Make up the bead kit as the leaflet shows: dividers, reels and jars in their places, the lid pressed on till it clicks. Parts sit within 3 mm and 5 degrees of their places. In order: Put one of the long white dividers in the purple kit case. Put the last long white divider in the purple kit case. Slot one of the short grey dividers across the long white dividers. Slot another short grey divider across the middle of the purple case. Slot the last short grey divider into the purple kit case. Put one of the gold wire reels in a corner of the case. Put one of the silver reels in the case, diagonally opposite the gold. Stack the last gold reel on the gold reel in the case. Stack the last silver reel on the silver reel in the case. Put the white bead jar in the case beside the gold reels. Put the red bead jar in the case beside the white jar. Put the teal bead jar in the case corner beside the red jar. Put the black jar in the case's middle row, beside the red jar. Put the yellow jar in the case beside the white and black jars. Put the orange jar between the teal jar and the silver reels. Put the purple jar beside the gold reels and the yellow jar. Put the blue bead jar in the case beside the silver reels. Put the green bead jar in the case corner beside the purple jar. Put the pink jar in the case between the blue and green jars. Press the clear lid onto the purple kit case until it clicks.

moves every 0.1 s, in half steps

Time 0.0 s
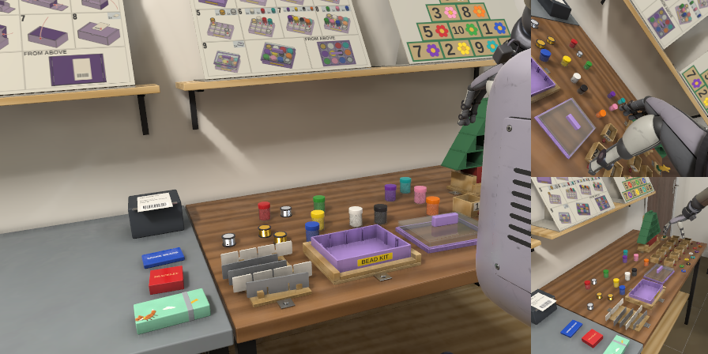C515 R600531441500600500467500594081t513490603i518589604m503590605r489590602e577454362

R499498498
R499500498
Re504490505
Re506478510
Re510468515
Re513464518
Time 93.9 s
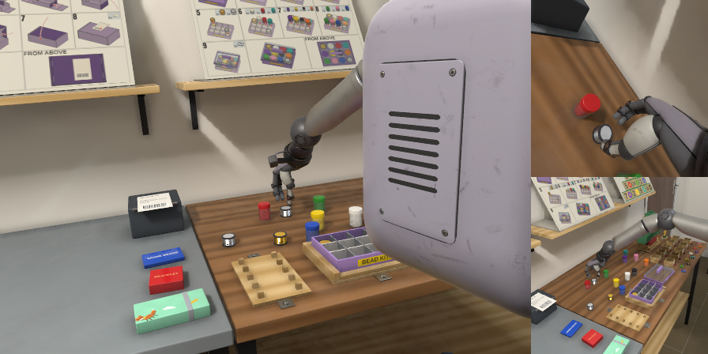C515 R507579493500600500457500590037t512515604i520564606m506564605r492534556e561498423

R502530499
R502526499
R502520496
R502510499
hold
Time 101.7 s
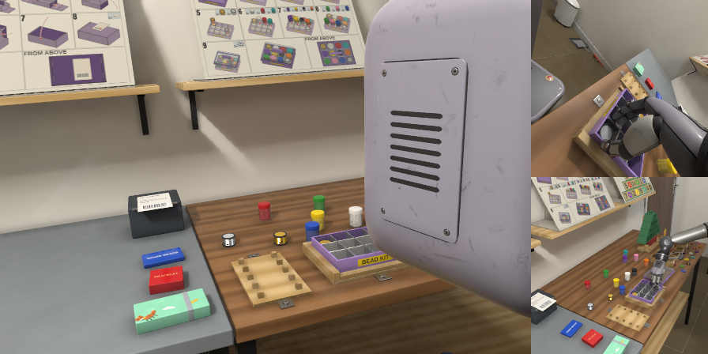C515 R555578424500600500405500469036t512515604i520564605m505564606r492533555e633513392

R499484498
R496468501t500499500
R481452509
R461450519
R427458535
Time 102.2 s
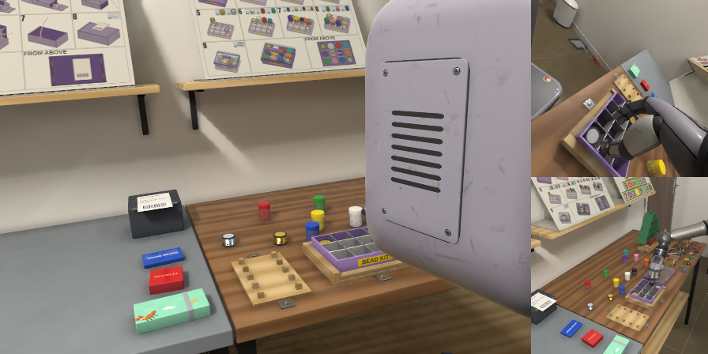C515 R552570426500600500405500469037t512514604i520564605m505564606r492533555e632512393

R402472549500502500500
R384486559
R377494563e378430597
R374498563501502502500e370456585
R373500561501502502500e372476570
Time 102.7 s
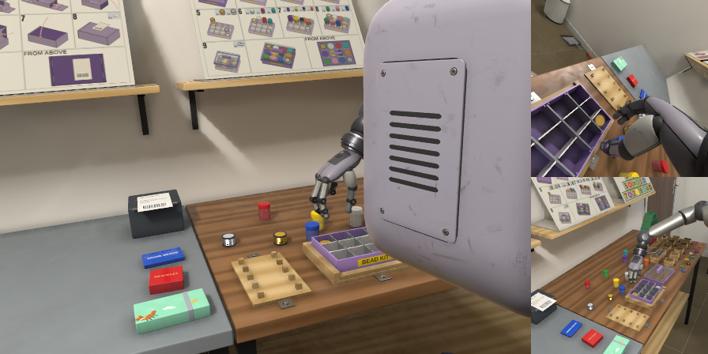C515 R528568439501600500405500470037t512514604i520564605m505564606r492533555e611496413

R373502561e370492558
R374508560501504502500e371504547
R387524554e380522536
R405540544
R437548529
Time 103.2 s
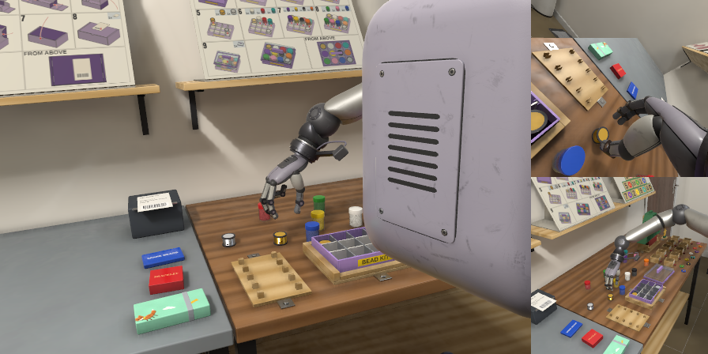C515 R505572451500600499404500472037t512514604i520564605m505564606r492533555e585497424

R467544513
R488530505
hold
hold
hold
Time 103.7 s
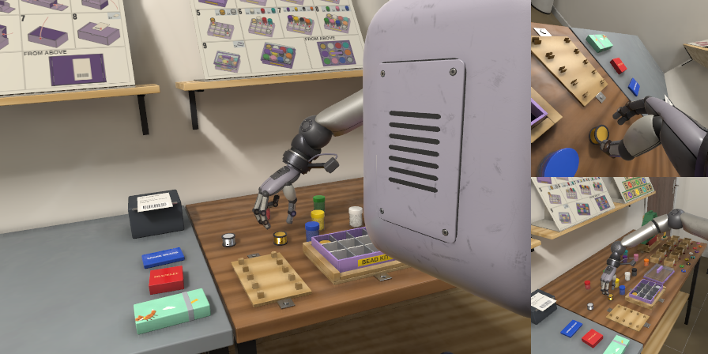C515 R502577452500600500404500472037t512514604i520564605m505564606r492533555e579502425

R502510499
R504522499
R504530499
R503530497
R500526497
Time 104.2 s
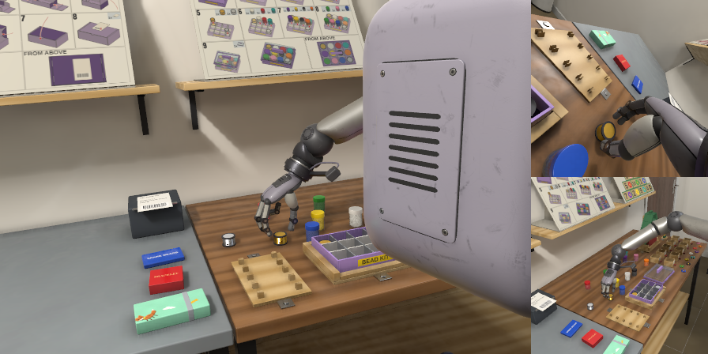C515 R503582453500600500404500472037t512514604i520564605m505564606r492533555e579504425

R500520497
R499512498
R499506498
hold
Rt500504500i500495500m500495500
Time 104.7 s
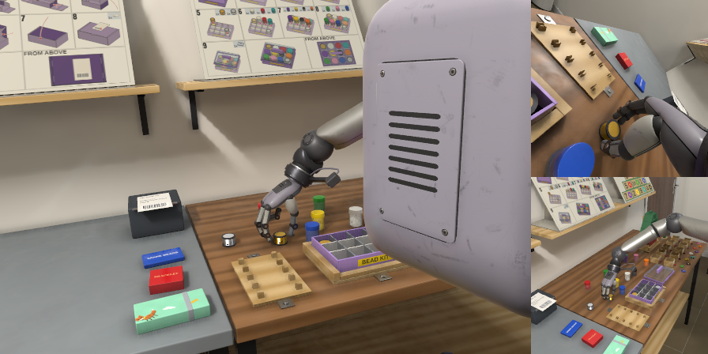C515 R503585453500600500404500472037t512514604i520563605m505564606r492533555e578506425

Rt500505500m500494500
Rt500505500i500495500m500494500
Rt500504500i500494500m500494500
Rt500504500i500494500m500494500
Rt500501500i500499500m500499499
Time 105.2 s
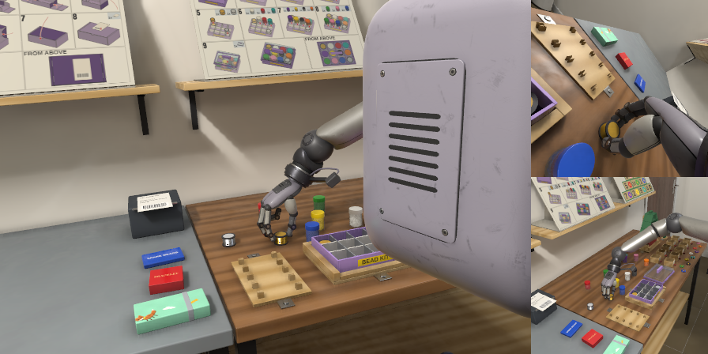C515 R503585453500600500404500472025t512518605i520556606m505556606r492533555e578506425

Rt501506499i499499499m500498499r500501499
Rt501510498i499497499m500497498r500500497
hold
Rt501510498i500495499m500495498r500500498
Rr500500498
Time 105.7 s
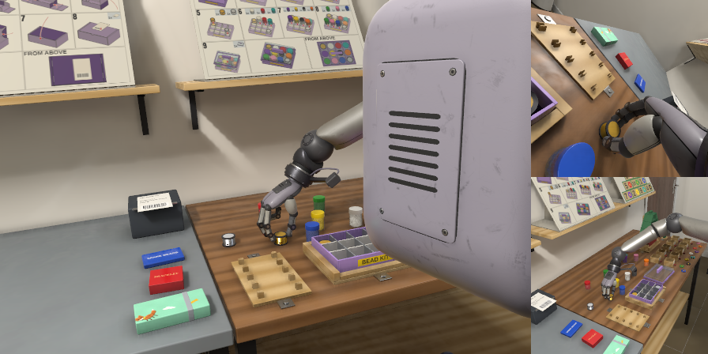C515 R503585453500600500404500472024t513520604i520557606m505556605r492534552e578506425

Rr500500498
Ri499495499r500500498
hold
Rr500500498
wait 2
R500498497r500501499
hold
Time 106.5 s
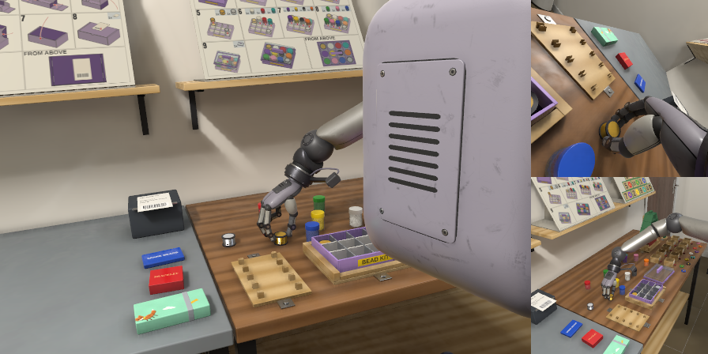C515 R503585452500600500404500472024t513520604i520557606m506556605r492534548e578506425

hold
R500498497
Rr500501499
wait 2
R500486497
R500472497
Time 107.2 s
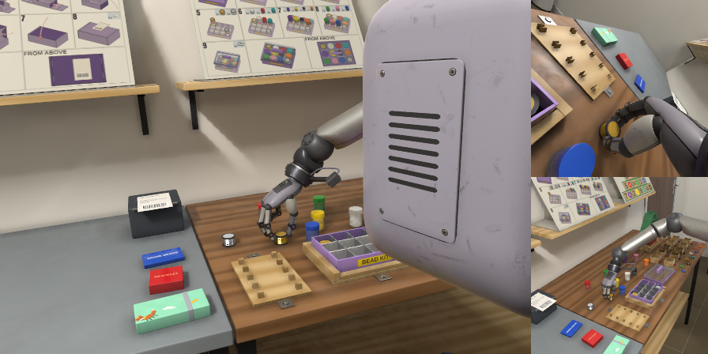C515 R503584452500600500404500472024t513520604i520557606m506556605r492536547e579506425

R502452496
R506436492
R526422475500498500500
R548418458
R572436437
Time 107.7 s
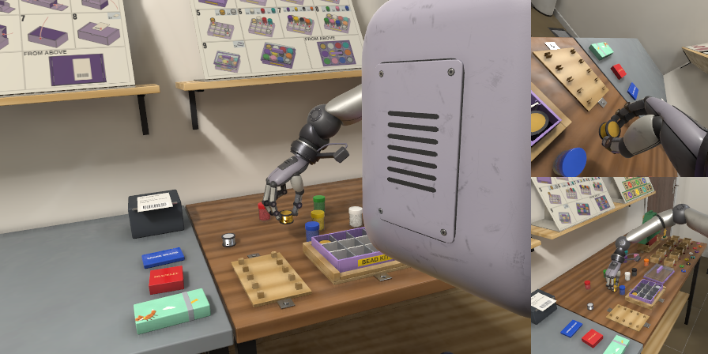C515 R508570448500600500404500471024t513520604i520557606m506556605r492536547e586497423

R586462422500498500500e611474466
R589494419499496498500
R578516426
R554530447
R529532469
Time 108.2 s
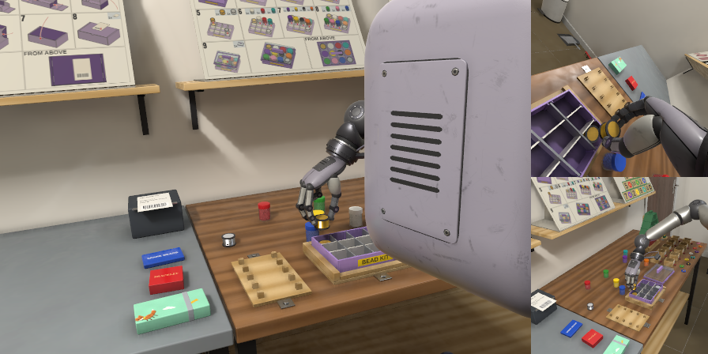C515 R524570434500600500405500470024t513520604i520557606m506556605r492536547e605494417

R511524488
hold
R500504497
hold
hold
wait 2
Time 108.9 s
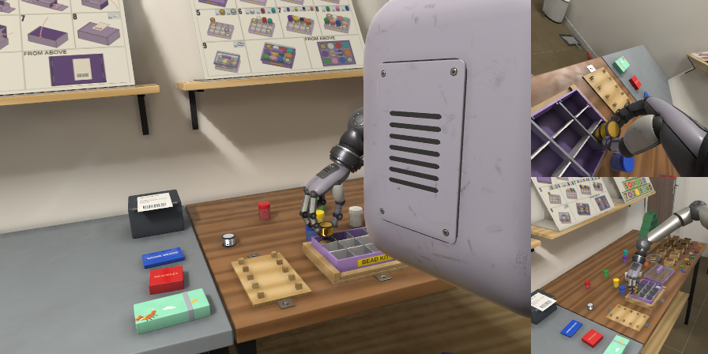C515 R525573433500600500405500470024t513520604i520557606m506556605r492536547e606495416

R497508500497500500500
R496518501t500509498m500496499r500501500
R497526500496500498500
R497524500t500507499i500496499m500497500
R499516498t500502500i500499500m500499500r500499500
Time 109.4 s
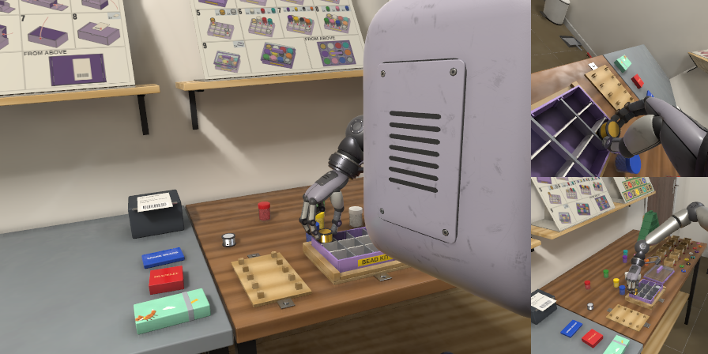C515 R524577433501600498405500470024t512519604i520557606m506556606r492536547e604497418

Rt500499500i500501500m500500499r500499500
Rt501498500i500502500m500502499
Rt501497500i500504500m500503500
Rt500496500i500505500m500505500
Rt500497500i500505500m500506500r500499504
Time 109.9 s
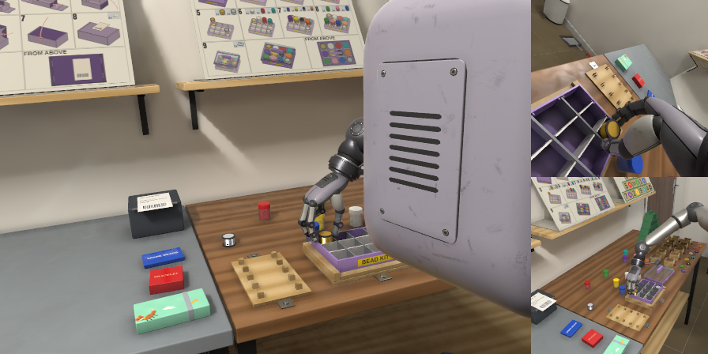C515 R524577433501600498405500470033t512515605i520562606m506560605r492535547e604497418

Rt500499500
Rr500499505
Rr500499505
hold
hold
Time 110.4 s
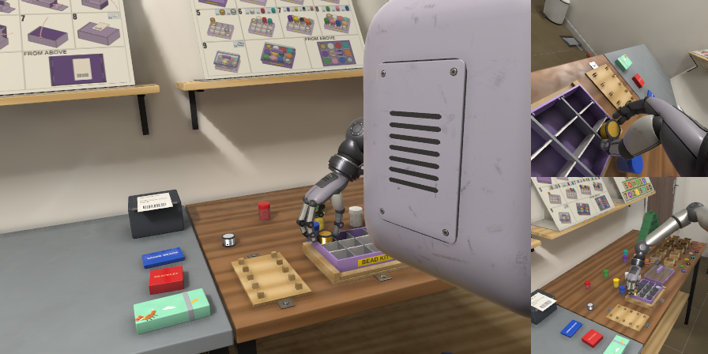C515 R524577433501600498405500470036t512515605i520564606m506564605r492534555e604497418

R499484498r500500501
R497470500
R486456505
R468452509
R438458523501500502500
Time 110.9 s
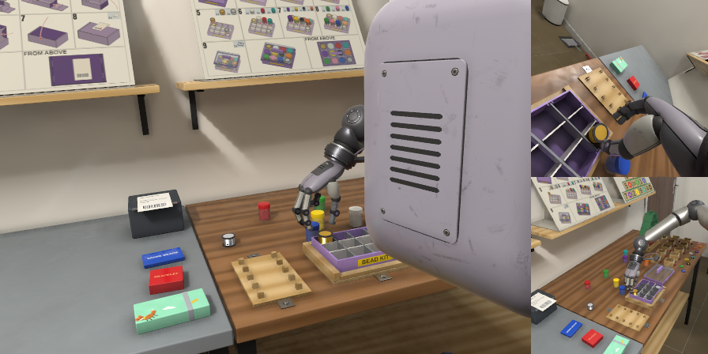C515 R521571435501600498405500470036t512515605i520564606m506564605r492534555e603495418

R410470534
R388484542
R380492545
R378496546503500500500
R378498546
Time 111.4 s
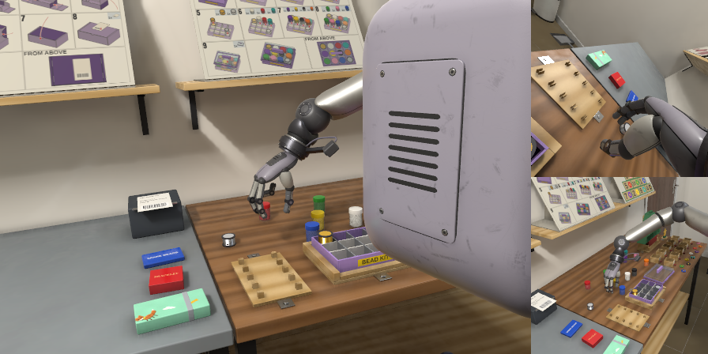C515 R499568444501600498405500470036t512515605i520564606m506564605r492534555e583494424

R380502545
R382510545
R395526539503500503500
R416542531
R446548518
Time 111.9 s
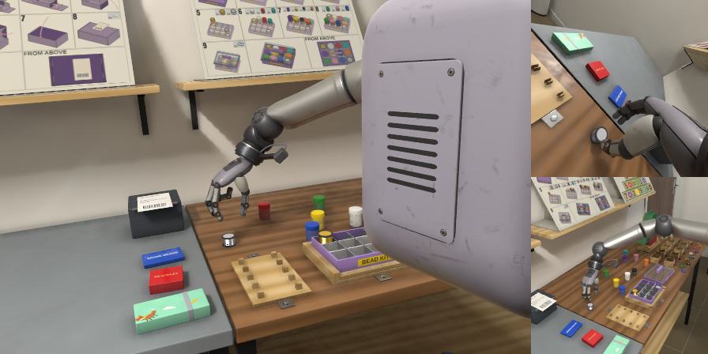C515 R477572453500600499405500469036t512515605i520564606m506564605r492534555e557503423

R473542508
R491526502
hold
hold
hold
R502510499502500499500
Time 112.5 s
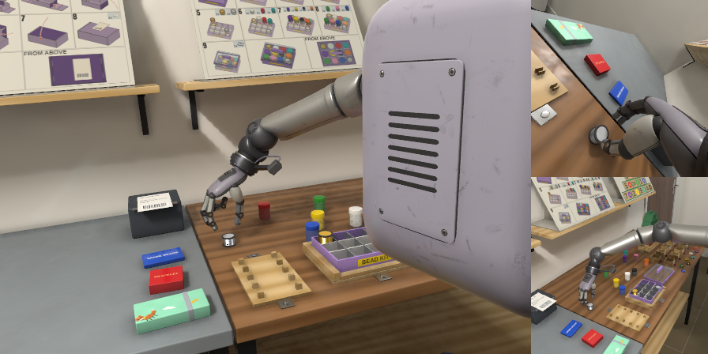C515 R475577454500600500405499470036t512515605i520564606m506564605r492534555e551509421

R504522499
R504530499
R504532499
R502526499
R500520497
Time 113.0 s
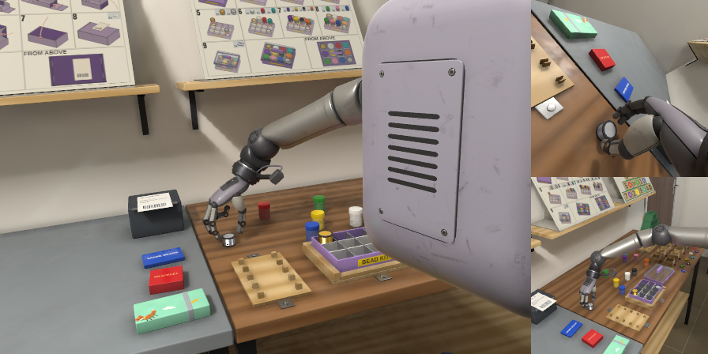C515 R475583454500600500405500470036t512515605i520564606m506564605r492534555e550512421

R499510498
R499504498
hold
Rt500505500i499494500m500496500
Rm500495500
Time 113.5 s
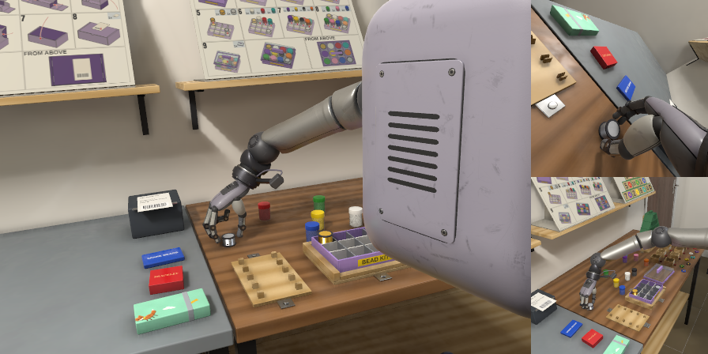C515 R475584455500600500405500469035t513516605i520563606m506563605r492534555e550514420

Rt500505500i500493500m500495500
Rt500505500i500493500m500495500
Rt500499500i500498500m500495500
Ri500499499m500495500
Rt500503499i500495499m499500500
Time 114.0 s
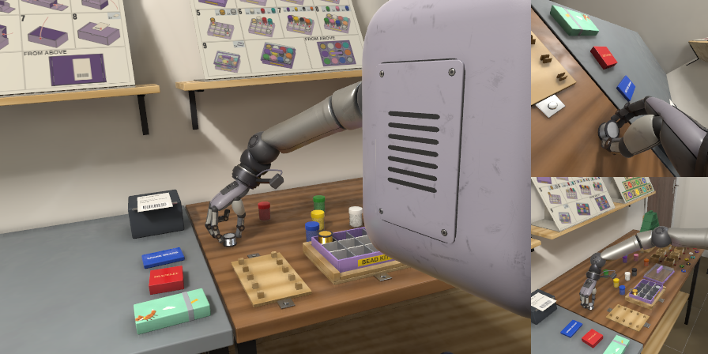C515 R475584454500600500405500469027t512517605i520557606m506556605r492534555e550514420

Rt501510498i500494499m500500499r500500499
Rt501511498i499494499m500500499r500500497
Rt501509499m500498499
hold
Rr500500498
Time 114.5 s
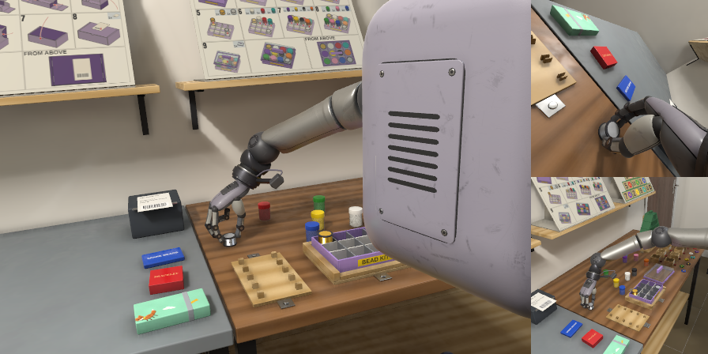C515 R475584455500600500405500469024t512519605i520556606m505556605r492534552e550514420

Rr500500498
hold
Ri499494498r500501498
R500492497t502509498m500497499
R500482497
R502464496i499493499r500501499
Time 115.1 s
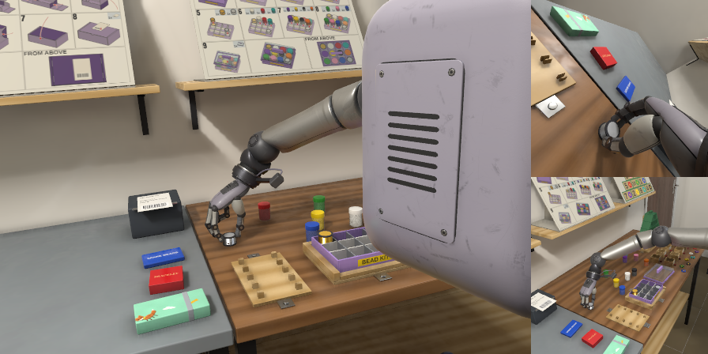C515 R475583454500600500405500469024t512519605i520556606m505556605r492535549e550513420

R505446496t501509498
R520430490r500501499e547450517
R548420482
R577426469t501510498
R603446460i499492498r500500499
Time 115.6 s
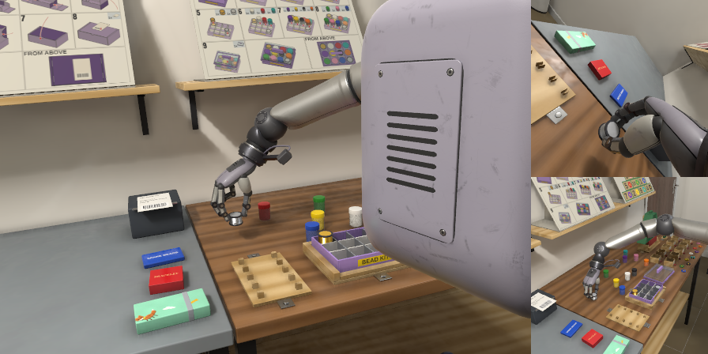C515 R482570452500600501405500470024t512519605i520556606m505556605r492536548e562502424

R619470454
R625486451
R626494450
R626498450
R626500450
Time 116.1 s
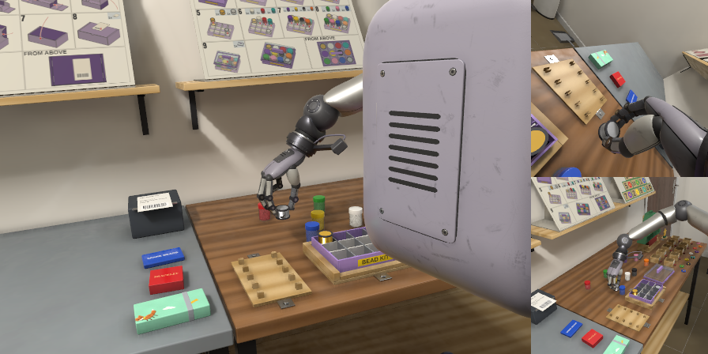C515 R507566443500600501405500470024t512520605i521556606m505556605r492536547e589493422

R626500450e629508456
R628500451
R628500451
R628500451
R626502450
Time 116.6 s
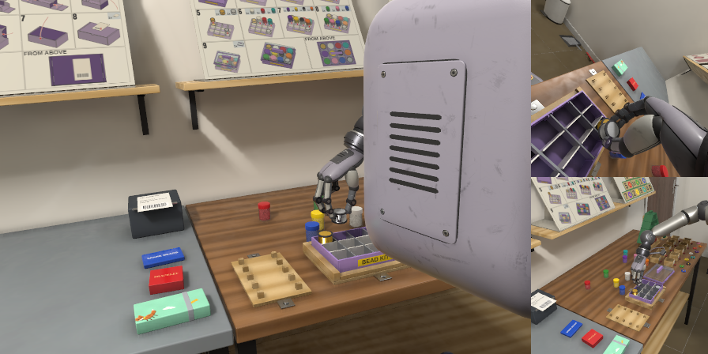C515 R534566433499600501405500470024t512520605i521556606m505556605r492536547e617497410

R619510451
R608520456
R584530466e557582413
R554536479
R527532492
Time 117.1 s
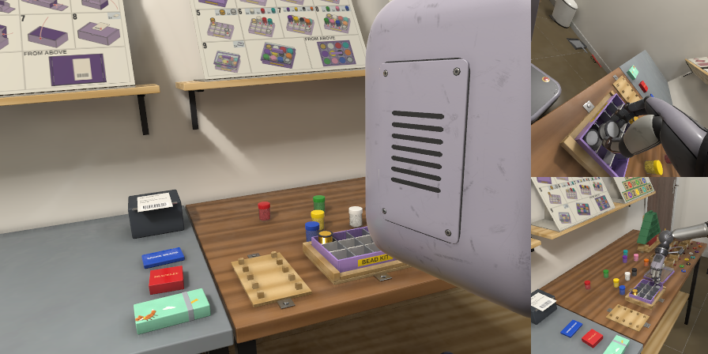C515 R554570424499600501405499470024t512520605i521556606m505556605r492536547e634515390

hold
R503508500
hold
hold
hold
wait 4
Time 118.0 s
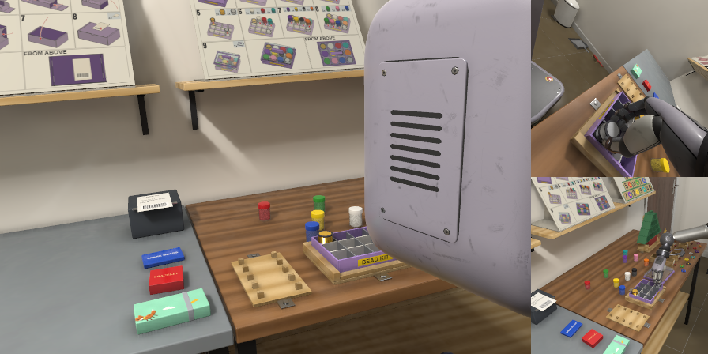C515 R556573424500600500405500469024t512520605i521556606m505556605r492536547e634516389

R497500500t503510498m500498500r500501499
R496500501
hold
hold
hold
hold
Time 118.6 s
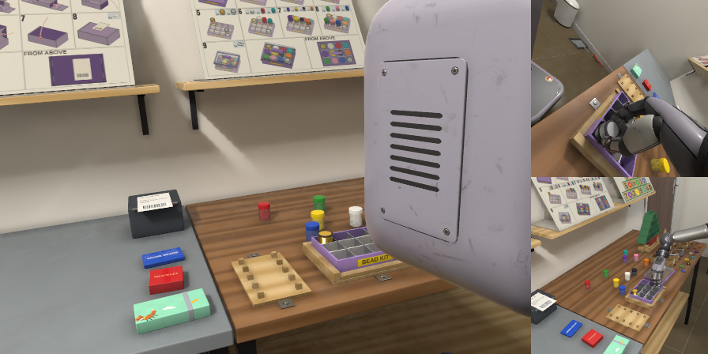C515 R556573424500600500405500469024t514519605i521556606m505556605r492537547e634515390

R496506501498500501500
R495516504497500503500
R495522504t500510498
R497522503497500503500t500508498i499494498
R497514500t500503500i500498500m500499500
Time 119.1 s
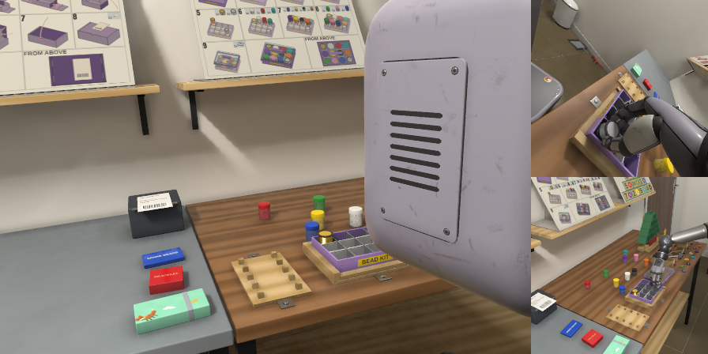C515 R555576425499600499405498469024t513519605i521556606m505556605r492537547e633514392

Rt501499500i500501500m500501500
Rt501498500i500502500m500502500
Rt501497500i500503500m500504500
Rt500496500i500504500m500505500
Rt500496500i499507499m500506500r500499504
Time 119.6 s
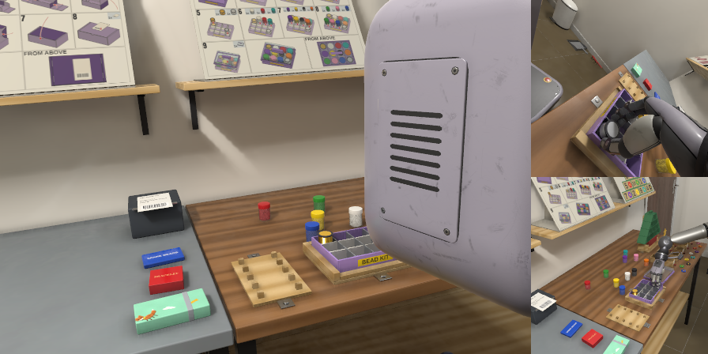C515 R555577425498600498405498469031t514516605i521560606m505560606r492537547e633514392

Rt499499500i499505499
Rr500499504
Rr500499504
Ri500499500r500499504
Ri500499500r500499504
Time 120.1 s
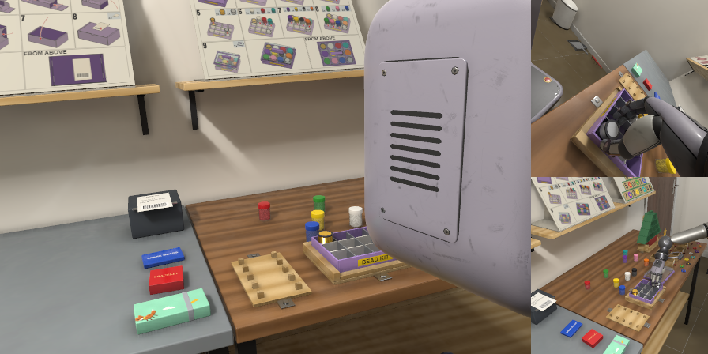C515 R555577425498600498405498469037t513515605i520564605m505564606r492535553e633514392

hold
hold
R499486498
R499472498
R499466498
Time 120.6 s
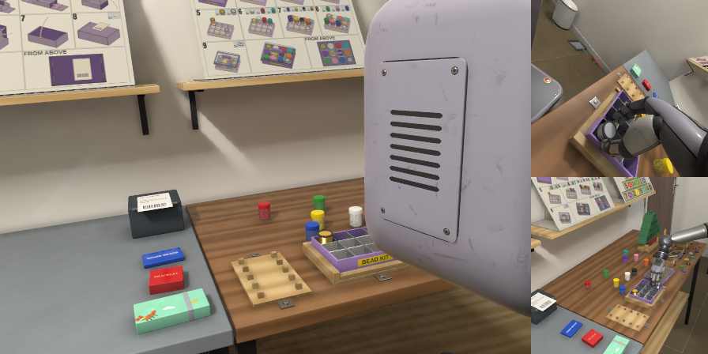C515 R555575425498600498405498470037t513515605i520564605m505564606r492534555e633514391

R499472498
R497482500
hold
hold
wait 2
Rt500498500i500504501m500496498
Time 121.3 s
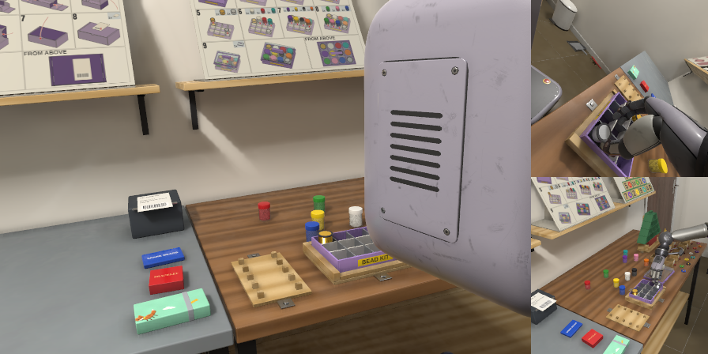C515 R555572425498600498405498469037t513515605i520564605m505564606r492534555e634515390

Rt500490501i498512502m499483489
Rt500481500i496520500m499477475
Rt500478498i495520497m500478463
Ri495513497m501488472
Rt500491498
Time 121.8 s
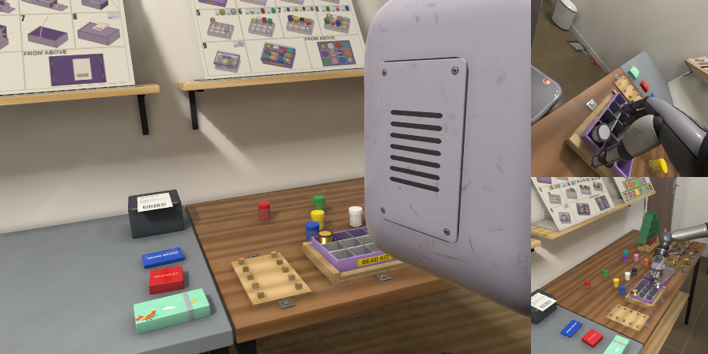C515 R555572425498600498405498469056t513493604i515587605m505537569r492534555e634515390

Ri498502499m500499495
Rm500500496
Rm500501497
R498496501
R495486518
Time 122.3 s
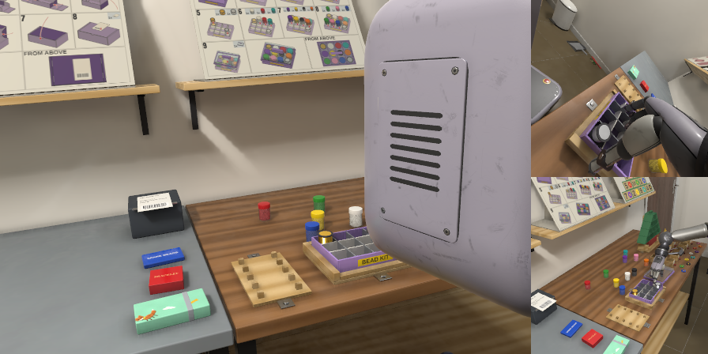C515 R555572425498600498405498469061t513489603i513589604m505537563r492534555e634515391

R489478542
R483478574502500499500
R478484599
R475490617503500497500
R474496624
